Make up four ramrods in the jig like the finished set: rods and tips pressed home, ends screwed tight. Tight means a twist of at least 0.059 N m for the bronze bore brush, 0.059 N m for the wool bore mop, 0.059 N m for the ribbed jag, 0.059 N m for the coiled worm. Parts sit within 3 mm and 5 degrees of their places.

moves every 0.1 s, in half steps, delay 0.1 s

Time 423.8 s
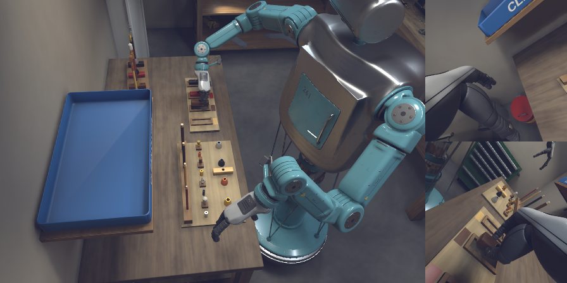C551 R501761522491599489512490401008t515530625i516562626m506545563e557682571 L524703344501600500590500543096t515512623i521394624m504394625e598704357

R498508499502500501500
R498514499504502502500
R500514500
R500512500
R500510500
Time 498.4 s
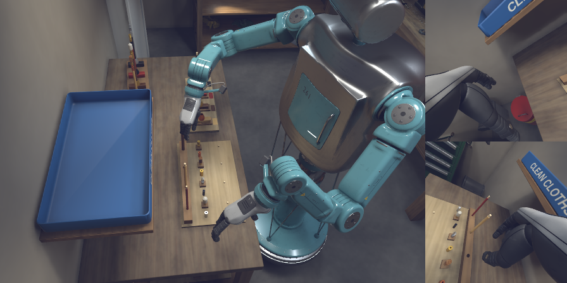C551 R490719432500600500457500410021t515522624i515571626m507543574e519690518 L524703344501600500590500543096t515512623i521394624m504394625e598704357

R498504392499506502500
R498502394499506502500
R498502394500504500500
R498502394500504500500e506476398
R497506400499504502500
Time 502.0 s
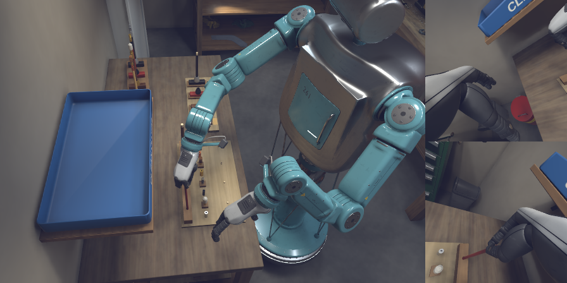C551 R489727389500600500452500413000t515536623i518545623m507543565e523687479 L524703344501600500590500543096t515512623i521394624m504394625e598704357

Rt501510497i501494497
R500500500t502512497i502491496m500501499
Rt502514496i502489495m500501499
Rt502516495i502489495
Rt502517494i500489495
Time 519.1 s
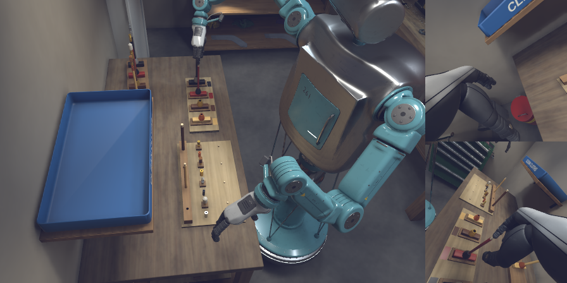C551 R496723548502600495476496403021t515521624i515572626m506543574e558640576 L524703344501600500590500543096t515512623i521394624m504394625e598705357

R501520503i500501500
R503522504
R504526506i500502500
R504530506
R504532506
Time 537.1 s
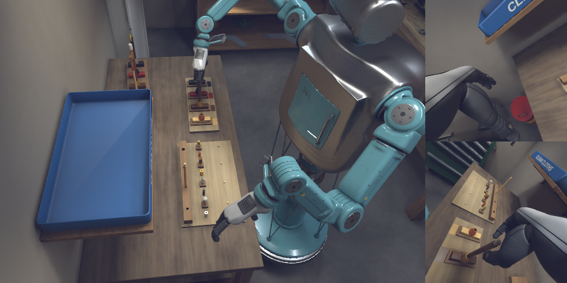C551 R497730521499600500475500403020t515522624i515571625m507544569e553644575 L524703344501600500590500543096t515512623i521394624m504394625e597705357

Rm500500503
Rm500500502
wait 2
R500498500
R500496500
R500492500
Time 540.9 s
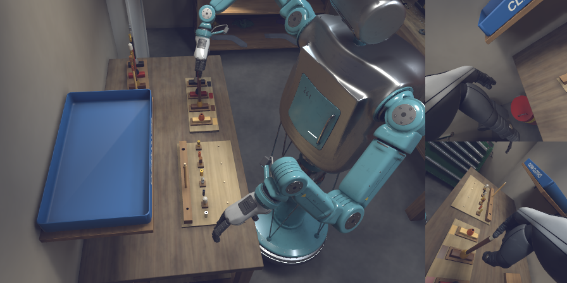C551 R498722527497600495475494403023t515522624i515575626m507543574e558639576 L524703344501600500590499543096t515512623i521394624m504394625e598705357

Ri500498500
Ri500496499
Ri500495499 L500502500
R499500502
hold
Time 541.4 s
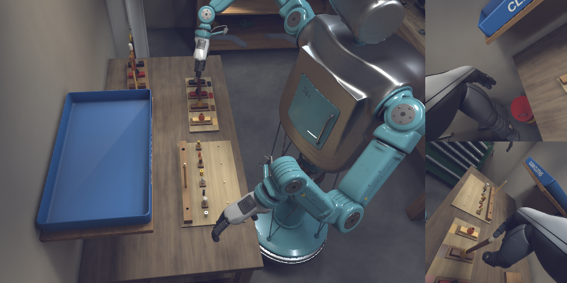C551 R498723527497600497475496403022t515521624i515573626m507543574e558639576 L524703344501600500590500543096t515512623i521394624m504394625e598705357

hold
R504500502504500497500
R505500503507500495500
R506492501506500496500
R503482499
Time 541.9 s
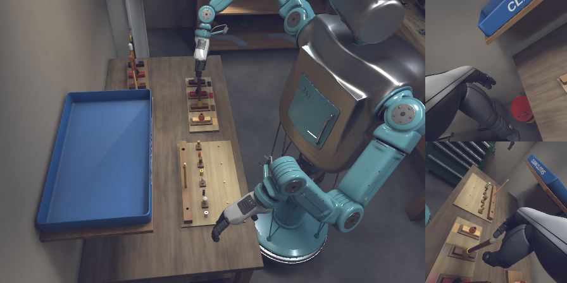C551 R499723527499600500475500403022t515521624i515573626m507543574e558639576 L524703344501600500590500543096t515512623i521394624m504394625e598705357

R501476498
R500478500
R500488500
R500496500
hold
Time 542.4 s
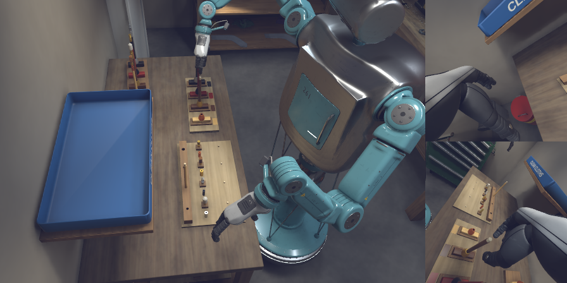C551 R499718527499600500475500403022t515521624i515573626m507543574e559636576 L524703344501600500590500543096t515512623i521394624m504394625e598705357

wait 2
R498488481
R496476460500502500500
R492484427500504500500
R489498401500506500500
R489506389500508500500
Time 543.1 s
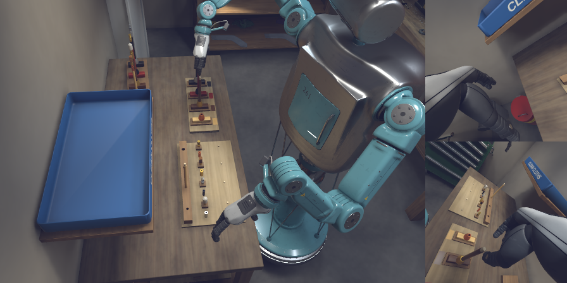C551 R498715519499600501474500404022t515521624i515573626m507543574e557636575 L524703344501600500590500543096t515512623i521394624m504394625e598705357

R489506389498508499500
R489506389498506499500
R488506391500508500500
R486506390499510502500
R487506388499508502500
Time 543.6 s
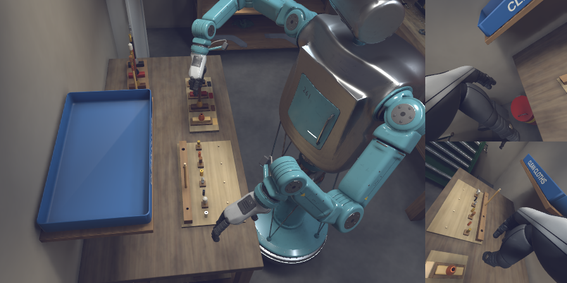C551 R495717489501600501468501405022t515521624i515573626m507543574e543662569 L524703344501600500590500543096t515512623i521394624m504394625e598705357

R488506386499508502500
R489506387500508500500
R489506389500506500500
R489506389499506502500
R489506389499506502500
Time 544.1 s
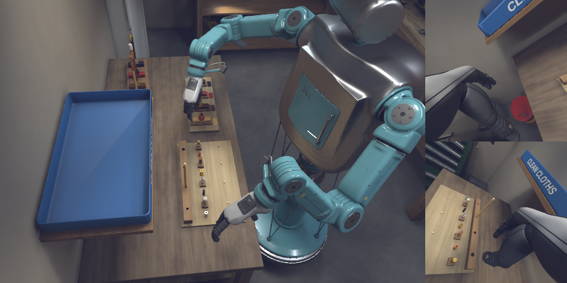C551 R492718459501600500461501408022t515521624i515573626m507543574e528686546 L524703344501600500590500543096t515512623i521394624m504394625e598705357

R489506387500506500500
R489506389500508500500
R490506390499508502500
R490506390499506502500
R489508396499506502500
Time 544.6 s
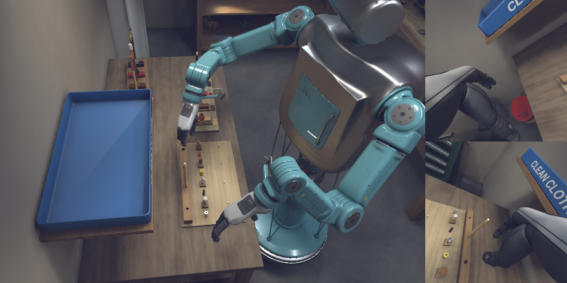C551 R488720429501600501455501411022t515521624i515573626m507543574e520692516 L524703344501600500590500543096t515512623i521394624m504394625e598705357

R491516424
R496522455497504501500
R498518481
hold
hold
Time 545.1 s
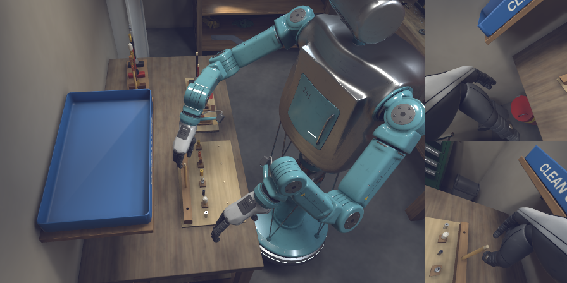C551 R487724411500600500451500413022t515522624i515573626m507543574e520692499 L524703344501600500590500543096t515512623i521394624m504394625e598705357

hold
R499518502t500504500i500494500
R499534502
R500540500t500504500i500494500
R501534498t500504500i501494500
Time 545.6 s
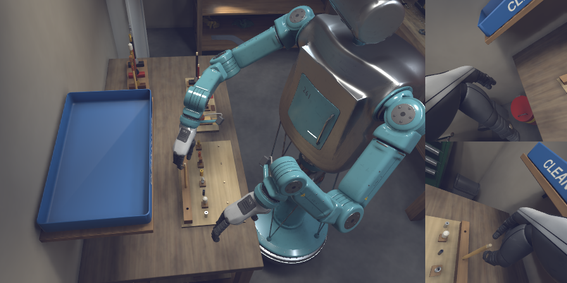C551 R487727412500600500451500413017t515524624i515569626m507543574e521694500 L524703344501600500590500543096t515512623i521394624m504394625e598705357

R500524500i501494500m499500501
R500514500t500504500i501494500
R500506500t500504500i500494500
Rt500504500i500494500
Rt500504500i501494500
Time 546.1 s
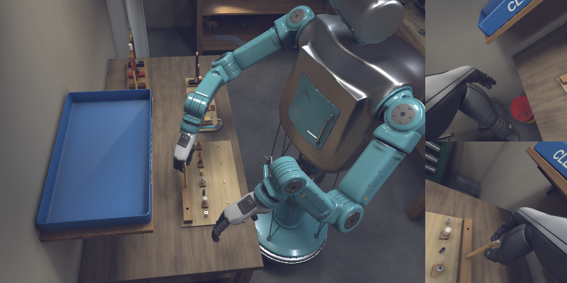C551 R487733412500600500451500413008t515529624i516560626m506543574e522696500 L524703344501600500590500543096t515512623i521394624m504394625e598705357

Rt500504500i501494500
Rt500504500i501494499
Rt500501500i500496499
Rt500505498i501494497m500500499
Rt501511496i502489496m501500497
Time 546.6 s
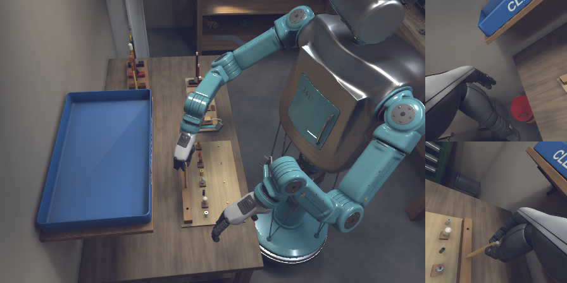C551 R487733411500600500451500413001t515532625i516554626m506543574e522696500 L524703344501600500590500543096t515512623i521394624m504394625e598705357

Rt501515495i502487495
Rm500500497
R500494500t502513496i502487495m500500497
R500488500m500500497
R500478500m500500497
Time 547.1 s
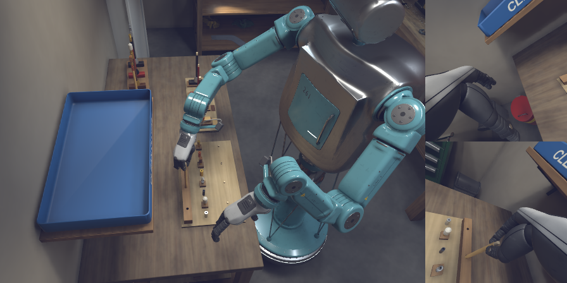C551 R487732411500600500452500413000t515534624i516553625m506543570e522696500 L524703344501600500590500543096t515512623i521394624m504394625e598705357

R500472500
R500472500m500500497
R500476500
R500486500m500500497
R500494500
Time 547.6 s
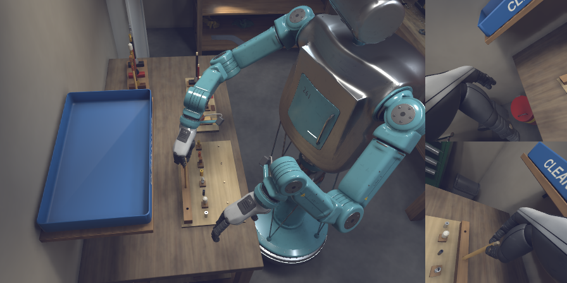C551 R487726411500600500451500413000t515534624i516553625m506544566e521694500 L524703344501600500590500543096t515512623i521394624m504394625e598705357

hold
Rm500501498
R501498503
R510482512500498500500
R521464524500496500500
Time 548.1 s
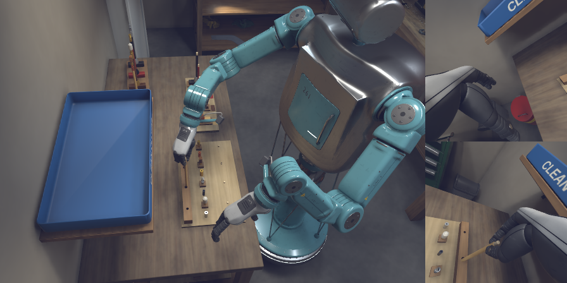C551 R487725412500600500452500413000t515534624i516553625m506544563e520693500 L524703344501600500590500543096t515512623i521394624m504394625e598705357

R535454547500494500500e491488549
R542458568501490498500
R527474589501490498500
R508490600501490498500
R496496606501490498500
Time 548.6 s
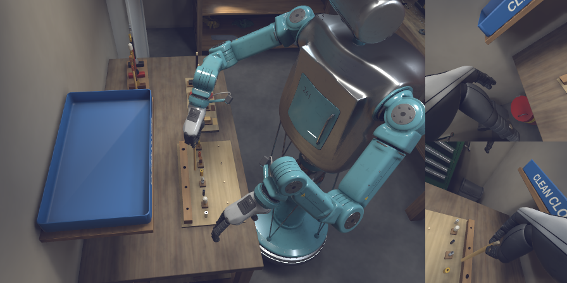C551 R494716426500600500457500410000t515534624i516553625m506545563e520691515 L524703344501600500590500543096t515512623i521394624m504394625e598705357

R494498606501490498500
R492500606500490500500
R494500606500490500500
R498500606501490498500
R505500606503490499500
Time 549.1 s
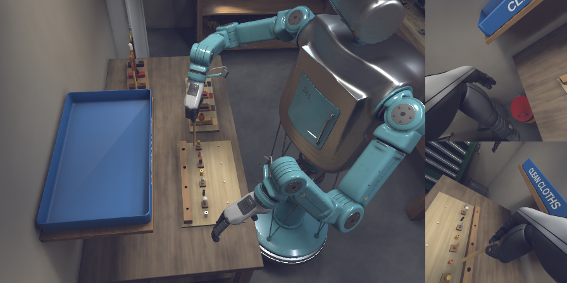C551 R493715454500600499466499406000t515534624i516553625m506545563e526687542 L524703344501600500590500543096t515512623i521394624m504394625e598705357

R516502602502490501500
R523504601500490500500
R527506598501492498500
R526506591501494498500
R516506571501496498500
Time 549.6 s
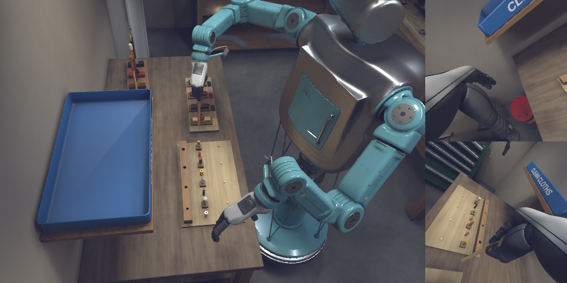C551 R498716482500600500474500403000t515534624i516553625m506545563e540669566 L524703344501600500590500543096t515512623i521394624m504394625e598705357

R504504549t503514496
R500504527
R499502511
hold
hold
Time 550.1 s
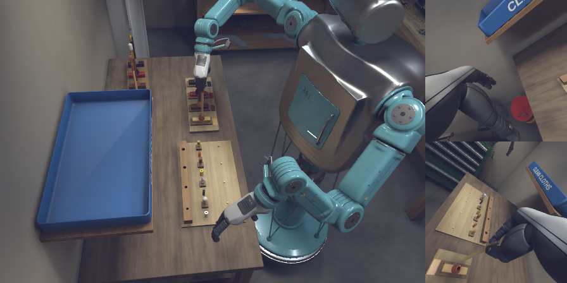C551 R500717494500600500476500403000t515534624i516553626m506545563e546653572 L524703344501600500590500543096t515512623i521394624m504394625e598705357

R498500504
R498500508
R500502513
R499504515
R498506517
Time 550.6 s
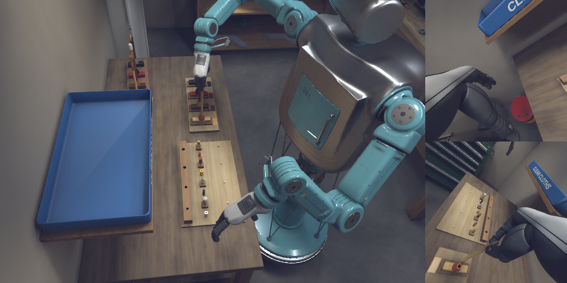C551 R499717495500600500476500403000t515534624i516553626m506545563e547651572 L524703344501600500590500543096t515512623i521394624m504394625e598705357

R499506515
R499506511
R500506504
hold
hold
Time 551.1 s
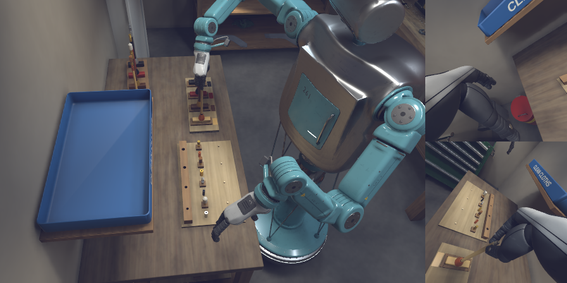C551 R499718498500600500476500403000t515534624i516553626m506545563e547648573 L524703344501600500590500543096t515512623i521394624m504394625e598705357

hold
R501502498
R501504498
R501506498
R500508500
R500508500
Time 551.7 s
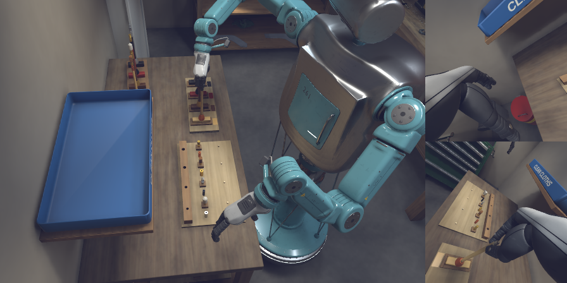C551 R499719498500600500476500403000t515534624i516553626m506545563e547648573 L524703344501600500590500543096t515512623i521394624m504394625e598705357

R500506500
R500504500
hold
hold
hold
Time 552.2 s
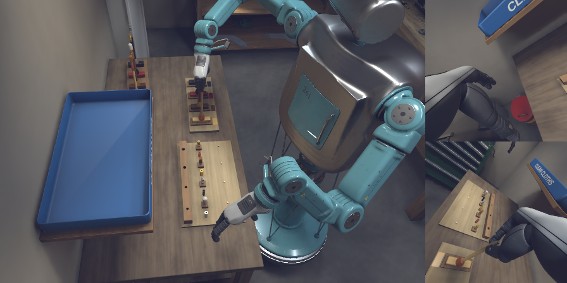C551 R499721498500600500476500403000t515534624i516553626m506545563e547649572 L524703344501600500590500543096t515512623i521394624m504394625e598705357

R499506506496500500500
R498510513494500499500
R499514511496500500500
R500516504
R499516502
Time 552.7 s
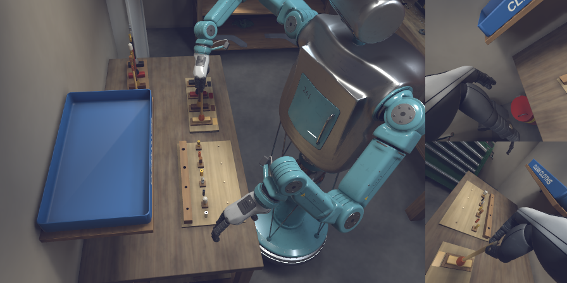C551 R499723500500600497476497403000t515534624i516553626m506545563e548648573 L524703344501600500590500543096t515512623i521394624m504394625e598705357

R500514500
R500510500
R500508500
R500508500
R500508500
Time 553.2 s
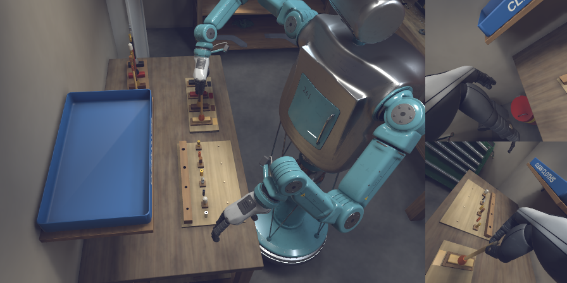C551 R499726500500600497476497403000t515534624i516553626m506545563e547650573 L524703344501600500590500543096t515512623i521394624m504394625e598705357

R500510500
R500512500
R500512500
R500510500
R500508500
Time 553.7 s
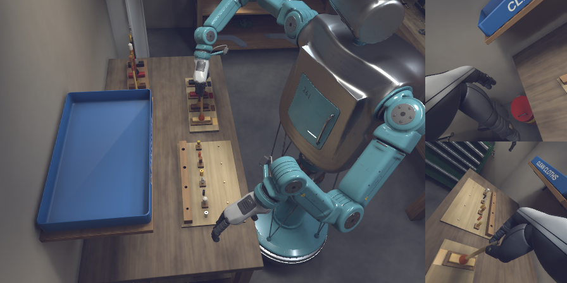C551 R499729500500600497476497403000t515534624i516553626m506545563e547652572 L524703344501600500590500543096t515512623i521394624m504394625e598705357

hold
R500502500
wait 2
Rt501507498i501494498
R500502500t500501500i500499500
Rt500499500i500501500
Rt500498500i500501500
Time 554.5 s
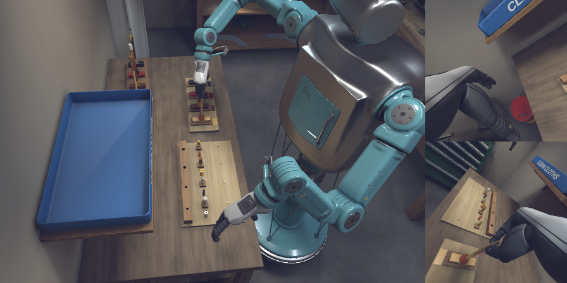C551 R499730500500600497476497403001t515534624i516554626m506545563e547653572 L524703344501600500590500543096t515512623i521394624m504394625e598705357

Rt500498500i500502500
R500502500498500499500t500497500i499503500
Rt500492500i499512499m500500503
Rt500487500i499516499m500499504
Rt500491500m500499508
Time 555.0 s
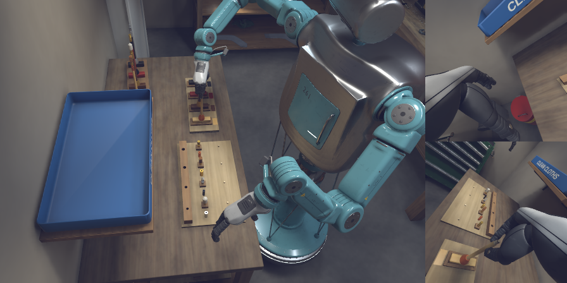C551 R499730500501600496476497403011t515527624i516561625m506544564e547653572 L524703344501600500590500543096t515512623i521394624m504394625e598705357

Rt500496500
Rt500501500m500500506
Rm500500502
Rm500500502
Rm500500502
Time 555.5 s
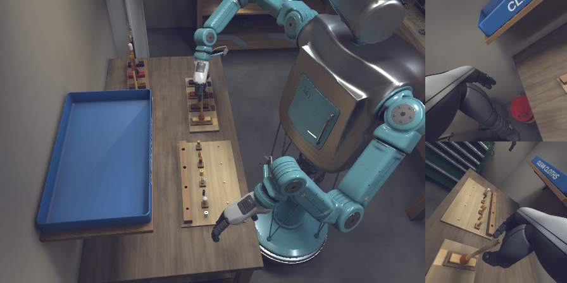C551 R499730500501600496476497403021t515522624i515572625m506543573e547653572 L524703344501600500590500543096t515512623i521394624m504394625e598705357

R500498500
hold
R500496500
R500496500
R500486500
R500470500
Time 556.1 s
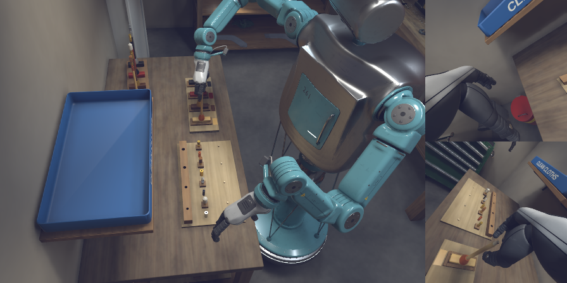C551 R499729500501600496476497403021t515522624i515572625m506543574e547653572 L524703344501600500590500543096t515512623i521394624m504394625e598705357

R501458507
R505456521
R508466529
R507482530
R506496523
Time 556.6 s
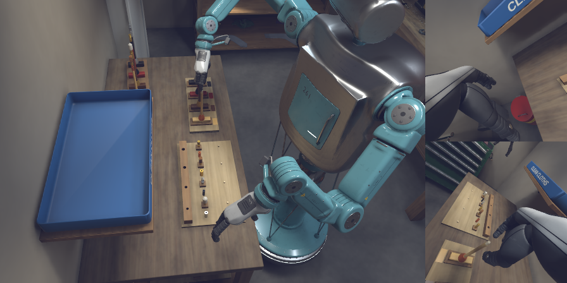C551 R500720504501600496476497403021t515522624i515572625m506543574e550642573 L524703344501600500590500543096t515512623i521394624m504394625e598705357

hold
R501502503
hold
hold
R500506500
R502512501
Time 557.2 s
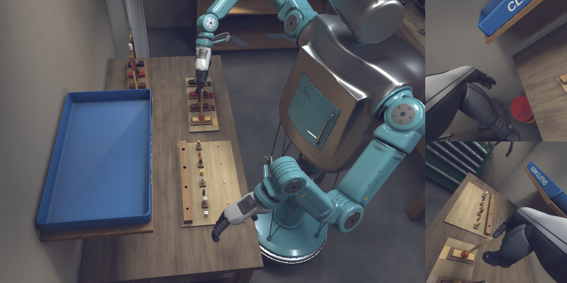C551 R501720506501600496476497403021t515522624i515572625m506543574e551639573 L524703344501600500590500543096t515512623i521394624m504394625e598705357

R502514501
R500512500
R500510500
R500510500
R501514503i500500501
